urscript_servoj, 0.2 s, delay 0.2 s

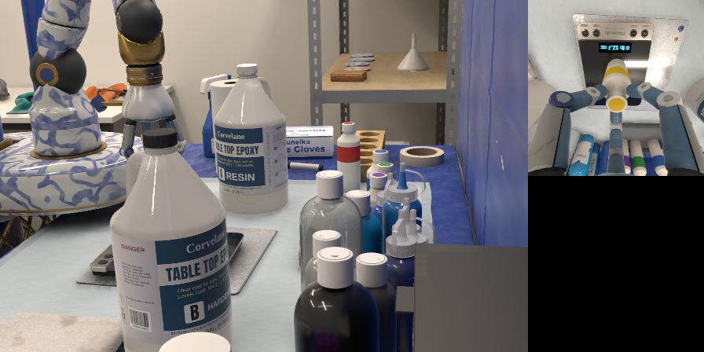R joints -3 16 -46 125 17 44 -114, 334 -223 177, 0 -1 -100, 51 86 0, 32, tips 0 -23 146, 21 12 146, -21 12 146. Torso joints 579. Base. Camera 758 -1303 503, -20 94 -29, 98 19 -5
servoj([-0.0444, 0.2849, -0.8088, 2.1834, 0.2889, 0.7752, -1.9869])
rq_move(198)
set_thumb([0.000, -0.023, 0.146])
set_index([0.021, 0.012, 0.146])
set_middle([-0.021, 0.012, 0.146])
set_torso([0.579])
set_base([0.000, 0.000, 0.0000])

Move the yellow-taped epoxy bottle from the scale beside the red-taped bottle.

servoj([-0.0441, 0.2876, -0.8070, 2.1811, 0.2911, 0.7754, -1.9863])
rq_move(159)
set_thumb([0.000, -0.034, 0.146])
set_index([0.030, 0.018, 0.146])
set_middle([-0.030, 0.017, 0.146])
